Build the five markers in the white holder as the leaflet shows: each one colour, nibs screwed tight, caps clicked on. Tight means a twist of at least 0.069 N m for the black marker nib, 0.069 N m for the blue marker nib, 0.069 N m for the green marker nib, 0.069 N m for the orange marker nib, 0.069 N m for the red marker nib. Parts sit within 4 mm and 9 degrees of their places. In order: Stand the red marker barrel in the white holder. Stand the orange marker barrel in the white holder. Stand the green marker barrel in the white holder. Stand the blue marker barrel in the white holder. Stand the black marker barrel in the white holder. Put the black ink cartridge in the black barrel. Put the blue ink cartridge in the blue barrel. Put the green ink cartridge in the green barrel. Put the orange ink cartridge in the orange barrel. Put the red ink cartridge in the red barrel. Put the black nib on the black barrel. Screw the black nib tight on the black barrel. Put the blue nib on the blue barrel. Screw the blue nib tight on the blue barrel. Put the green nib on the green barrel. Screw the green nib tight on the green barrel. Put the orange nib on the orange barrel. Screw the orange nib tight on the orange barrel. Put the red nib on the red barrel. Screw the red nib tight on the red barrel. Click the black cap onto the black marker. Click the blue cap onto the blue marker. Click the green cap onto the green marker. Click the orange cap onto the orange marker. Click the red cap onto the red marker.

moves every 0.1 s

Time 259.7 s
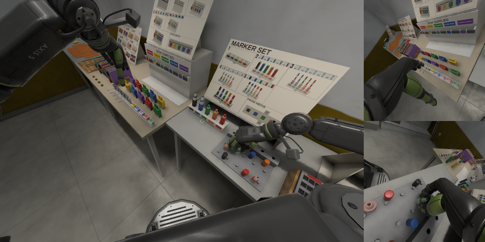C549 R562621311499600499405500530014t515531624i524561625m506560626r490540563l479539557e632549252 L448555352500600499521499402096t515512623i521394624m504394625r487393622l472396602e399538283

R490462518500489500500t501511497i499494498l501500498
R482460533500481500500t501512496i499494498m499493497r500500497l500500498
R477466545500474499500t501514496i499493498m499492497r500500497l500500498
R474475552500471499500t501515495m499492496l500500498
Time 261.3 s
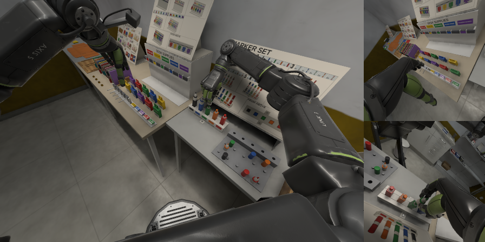C549 R535598366501600499429500430013t515532624i524560625m506559625r490543556l478541551e579553319 L449555352500600499521499402096t515512623i521394624m504394625r487393622l472396602e399538283

hold
R500500499
R501502499501500501500
R501503499501500503500
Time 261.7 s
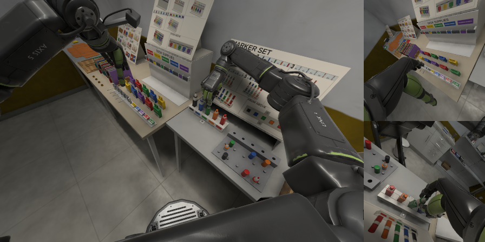C549 R536598366500600500429500430013t515532624i524560625m506559625r490543556l478541551e580554319 L449555352500600499521499402096t515512623i521394624m504394625r487393622l472396602e399538283

R500504499
R500504499
R499504499
R499505499
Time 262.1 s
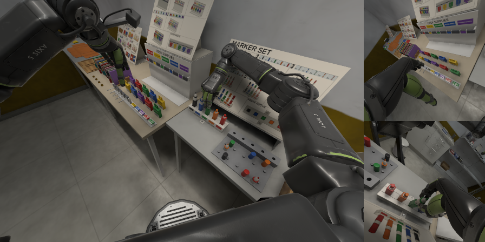C549 R536601366498600500429499430013t515532624i524560625m506559625r490543556l478541551e580555318 L449555352500600499521499402096t515512623i521394624m504394625r487393622l472396602e399538283

R499505498
R500504498
R500504499
R500504499
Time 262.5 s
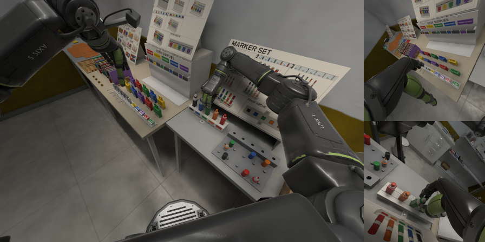C549 R536604366498600500429499430013t515532624i524560625m506559625r490543556l478541551e580557318 L449555352500600499521499402096t515512623i521394624m504394625r487393622l472396602e399538283

R499502498
R500499499
R500499499
hold
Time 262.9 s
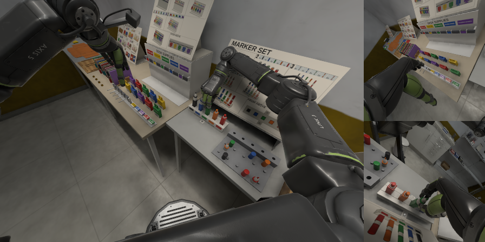C549 R536604366498600500429499430013t515532624i524560625m506559625r490543556l478541551e580557319 L449555352500600499521499402096t515512623i521394624m504394625r487393622l472396602e399538283

hold
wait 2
R499499499500502500500
R500499499500513500500
R500500498501527500500
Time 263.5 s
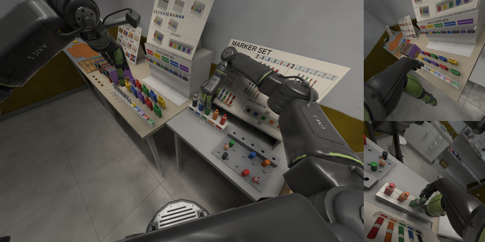C549 R536604366498600500423499436013t515532624i524560625m506559625r490543556l478541551e583557317 L449555352500600499521499402096t515512623i521394624m504394625r487393622l472396602e399538283

R501500498501540500500
R501499499500549501500e546501473
R501500499500551501500
R500500499501551500500
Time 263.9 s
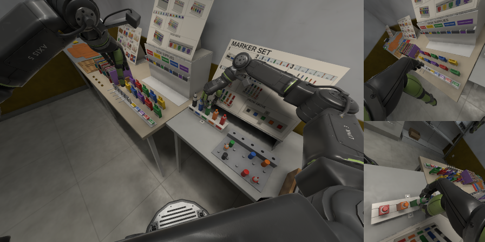C549 R536604367499600501400499500013t514532624i524560625m506559625r490543556l478541551e601558307 L449555352500600499521499402096t515512623i521394624m504394625r487393622l472396602e399538283

R499500499501547501500
R499500499501543501500
R500500499500539500500
R500500499500538500500e506490495
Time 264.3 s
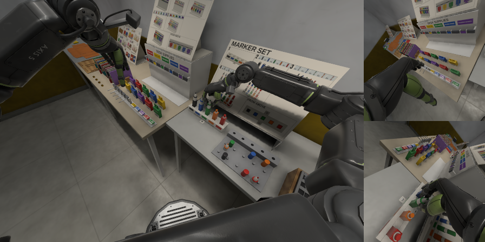C549 R536604367500600502416499555013t514532624i524560625m506559625r490543556l478541551e610556299 L448556352500600499521499402096t515512623i521394624m504394625r487393622l472396602e399538283

R500500498500538500500
R500500498500540500500e496502504 Le501501501
R500500499500542500500
R500500499500545500500
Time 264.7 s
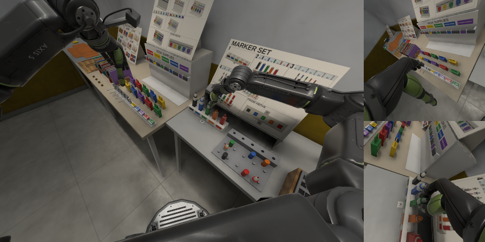C549 R536604366500600501469499595013t514532624i524560625m506559625r490543556l478541551e609554301 L449555352500600499521499402096t515512623i521394624m504394625r487393622l472396602e399538283

R499500499500549499500
R499500499500552499500e463501529
R499500499500554499500
R500500499500554499500e455502527
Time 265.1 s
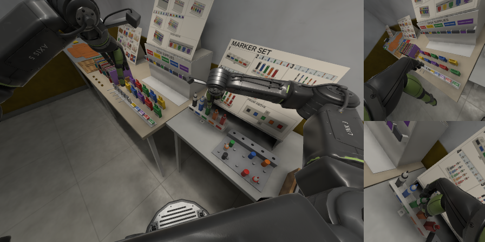C549 R536604366501600501543499590013t514532624i524560625m506559625r490543556l478541551e595555311 L449555352500600499521499402096t515512623i521394624m504394625r487393622l472396602e399538283

R500500498499554499500e453492525
R499500497499554499500e454479520 Le501503501
R500499497499554499500e454473516
R500499498499552499500t502511497i499495498m500494498e456475512
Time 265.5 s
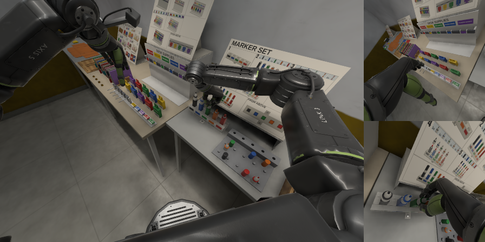C549 R536604366501600500592499540013t514532624i524560625m506559625r490543556l478541551e576548320 L449555352500600499521499402096t515512623i521394624m504394625r487393622l472396602e399538283

R500499499499543500500t501504499i500498499m500498499e465481507
R500499499500530500500t500499500i500501500m500501500e473483504
R500498499501507501500t500497500i500503500m500503500e490484500
R500498499502484502500t500495500i500505500m500505500
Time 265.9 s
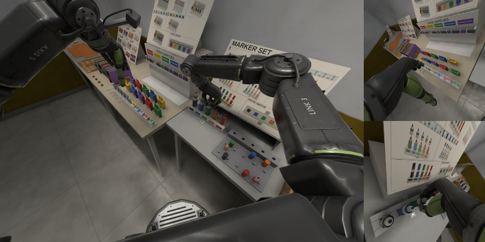C549 R536604366501600499599499488017t514530624i524561625m506561625r490543556l478541551e567540321 L449556352500600499521499402096t515512623i521394624m504394625r487393622l472396602e399539283

R500498499501465501500t501494500i500507500m500508500r500498504l500500503
R500498499500452500500t501497500m500506500r500499504l500499503e529488490
R500499499500447500500m500503500r500498507l501498506
R500499498500446500500l500499503
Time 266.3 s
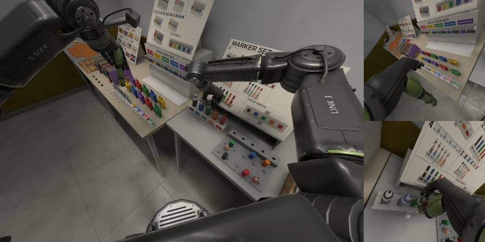C549 R536604366500600500586500551028t515525624i524568625m506568625r490541560l478540555e579535317 L449555352500600499521499402096t515512623i521394624m504394625r487393622l472396602e399539283

R500499498500445500500r500500504l500500503e542497481
R501499499500446501500r500500502l500500502
R501499499500447501500r500500502e543506475
R500498499500447500500
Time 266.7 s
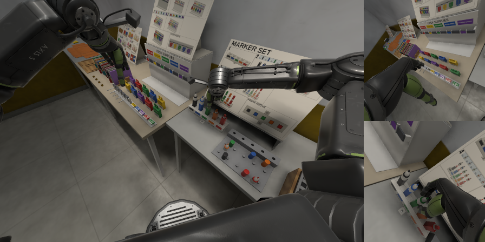C549 R536604366500600499520501598028t515525624i524568625m506568625r490540565l478540558e598536307 L449555352500600499521499402096t515512623i521394624m504394625r487393622l472396602e399539283

R500498499500452500500r500500502l501500501
R500498500500458501500r500500501e520506484
R500499500500461501500
R500498500500464501500
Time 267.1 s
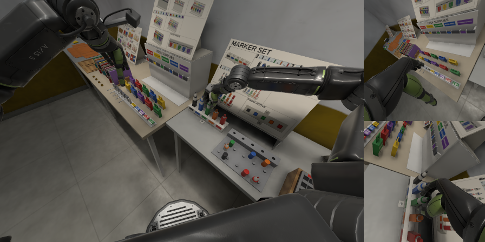C549 R536604365501600499454501589028t515525624i524568625m506568625r490540566l479540559e607538300 L448555352500600499521499402096t515512623i521394624m504394625r487393622l472396602e399539283

R501498500500466501500
R500498500500466501500
R500499500500464500500e497523507
R500499500501463500500e492529512
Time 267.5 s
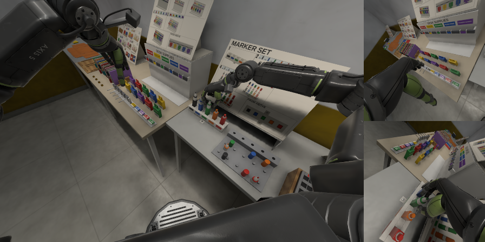C549 R536604366501600500415501553028t515525624i524568625m506567625r490540566l479540559e608545300 L449555352500600499521499402096t515512623i521394624m504394625r487393622l472396602e399539283

R499499499500461500500e487529515
R498499499500454500500
R499500499500448500500
R499499499500445500500
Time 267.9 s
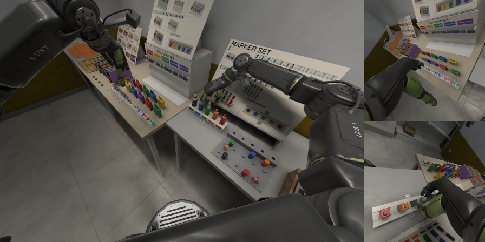C549 R536604366500600500401500488028t515525624i524568625m506568625r490540566l479540559e598554309 L448555352500600499521499402096t515512623i521394624m504394625r487393622l472396602e399539283

R499498499500448499500t500505500i500496500m501496500
R499498499500460499500
R500498498500472499500i500496500m500496500
R501498498501486499500t500504500i500496500m500495500
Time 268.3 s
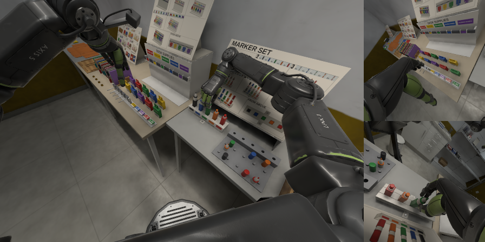C549 R536604366499600500426499432019t515530624i524564625m507564625r490540566l479540559e581555318 L449556352500600499521499402096t515512623i521394624m504394625r487393622l472396602e399539283

R500498499501496499500i500496500
Rt500504500i500496500m500495500
R500499499t500499500i500496500m500501500
Rt500505499i499499500m500498499
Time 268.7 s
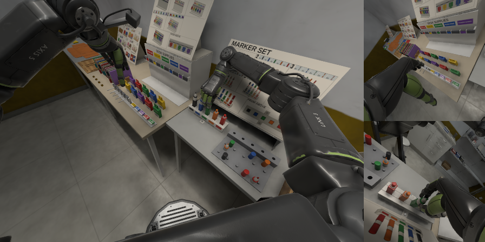C549 R536604366500600500429500430016t515530625i524561625m507561626r490540566l479540559e580555318 L449555352500600499521499402096t515512623i521394624m504394625r487393622l472396602e399539283

Rt501512497i499497499m499495498r500500497l500500498
Rt501515495i499496498m499494497
R501500499t501511497i499496498m500495498r500500497l501500497
Rt501511497i499494498m500493498r500500497
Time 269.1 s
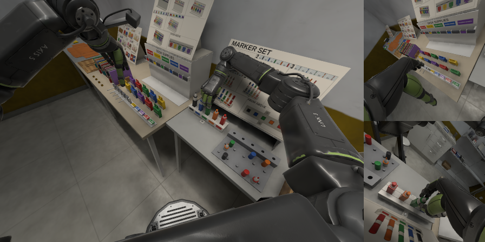C549 R536604366500600500429500430014t515533624i524561625m506561625r490540563l479540557e580555318 L449555352500600499521499402096t515512623i521394624m504394625r487393622l472396602e399539283

R500499498r500500497l501500498
Rr500500497l500500498
hold
R500499499500510500500r500500497l500500498
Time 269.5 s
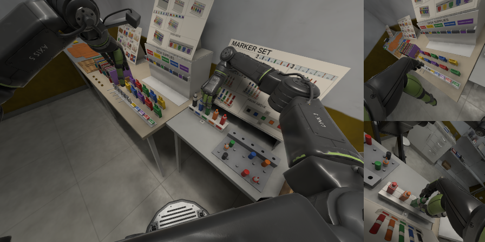C549 R536604366500600500429500430014t515532624i524560625m506561626r490540560l479540554e580555318 L449555352500600499521499402096t515512623i521394624m504394625r487393622l472396602e399539283

R500499499500523500500
R501500498500536500500t501513496m500493497r500501498l500501498e537500482
R501500498500547500500t501514495i499494498r500501498
R501499498500552500500t501516495i499493498m500492497l500501499
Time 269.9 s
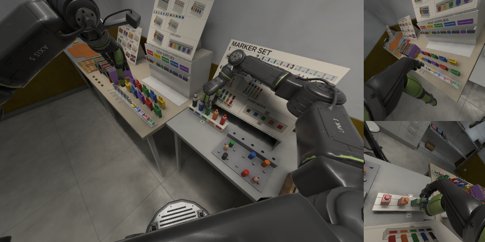C549 R536604366501600500403501474013t515533624i524560625m506561625r490541557l479540552e595555311 L449556352500600499521499402096t515512623i521394624m504394625r487393622l472396602e399539283

R500500498500552500500r499501499l500501499
R499500498501548501500m499491496e529492477
R499500498501542501500r499502499
R499500498500539501500
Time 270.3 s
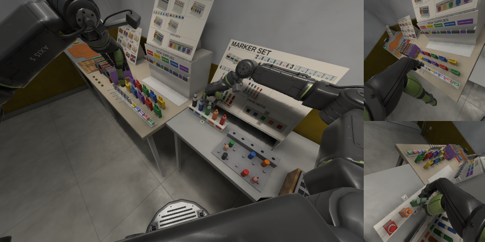C549 R536604366500600500410500544013t515533624i524560625m506560625r490542556l478541551e608553301 L448556352500600499521499402096t515512623i521394624m504394625r487393622l472396602e399539283

R499500498500538500500
R499500498500538500500
R499500498500538500500
R499499498500540500500
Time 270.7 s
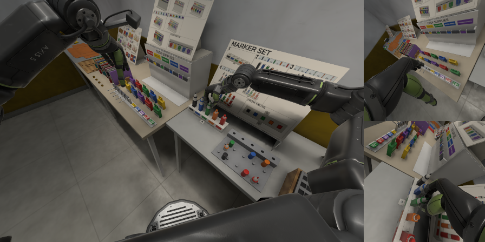C549 R536604366500600499448500586013t515533624i524560625m506560625r490543556l478542551e610550299 L448556352500600499521499402096t515512623i521394624m504394625r487393622l472396602e399539283

R499499499500542500500
R498500499500545499500
R498500499500550499500e469497526
R499499499500553500500
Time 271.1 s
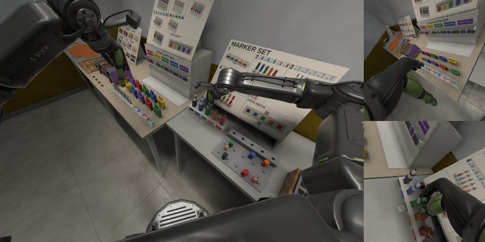C549 R536605366499600499514501599013t515533624i524560625m506560625r490543556l478542551e602550307 L449556352500600499521499402096t515512623i521394624m504394625r487393622l472396602e399539283

R499499500500554500500e457499528
R499499499499554499500
R499499499499554499500e454495522
R498500499499553499500e452481518
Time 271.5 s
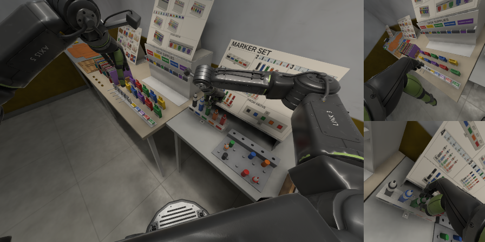C549 R536605366499600500582501557012t515533624i524560625m506560625r490543556l478542551e584549317 L449556352500600499521499402096t515512623i521394624m504394625r487393622l472396602e399539283

R499499499499553499500e453474513
R500498499500548500500t501508498i499496499m500496499e459479509
R500498499500539500500t501500500i500501500m500500501
R500498499500519500500t500498500i500502500m500502500
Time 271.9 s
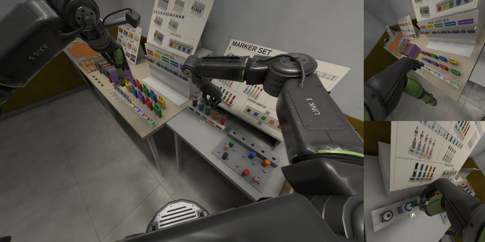C549 R536604366500600500600500490014t515532624i524560625m506561626r490543556l478542551e568541321 L449555352500600499521499402096t515512623i521394624m504394625r487393622l472396602e399539283

R501499499500495500500t500496500i500504500m500504499e501497499
R501499498500473500500t500495500i500506500m500506499r500499502l500499501e513490496
R501499498500457500500t500495500m500506500r501497503l501497503
R500499498500448500500t500497500m500503500r500498506l501498505
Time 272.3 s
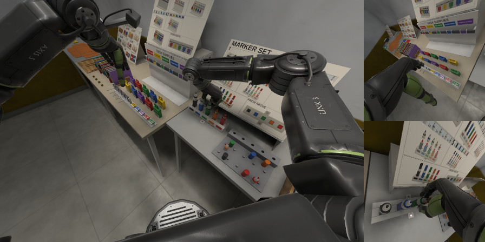C549 R536604366500600500597500523025t515527624i524566625m506567625r490541558l478540552e574538319 L449555352500600499521499402096t515512623i521394624m504394625r487393622l472396602e399539283

R500499499500446500500m501501500r500499504e536492486
R500499499500447500500i499501500
R500499498500447500500r500500502l500500502
R500499498500446501500r500500502e543503476
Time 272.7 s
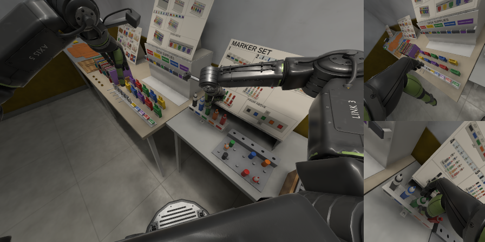C549 R536604366500600499549500587028t515525624i524568625m507568625r490540562l479539556e591536312 L449555352500600499521499402096t515512623i521394624m504394625r487393622l472396602e399539283

R501498499500446501500r500500502l500500502
R501498499500449500500r500500502
R500499500500456501500r500500502l500500502e524506481
R500499500500459501500r500500502
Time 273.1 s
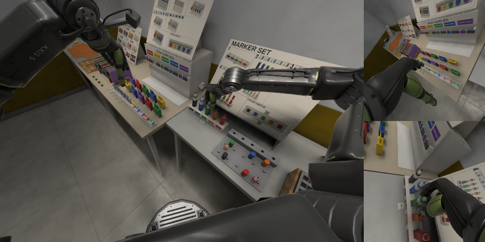C549 R536604365501600499474501597028t515525624i523568625m507568625r490540565l478539559e606538302 L448555352500600499521499402096t515512623i521394624m504394625r487393622l472396602e399539283

R500498500500462501500
R500498500500465501500
R500498500500467501500l501500500
R500498500500466500500
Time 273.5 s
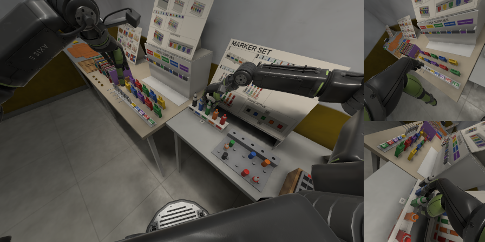C549 R536604366500600500432501574028t515525624i523568625m507568625r490540566l478539560e609541299 L448555352500600499521499402096t515512623i521394624m504394625r487393622l472396602e399539283

R500499500500464500500e495522508
R499499499500462500500e490530513
R500499499500457500500
R500499500500450500500
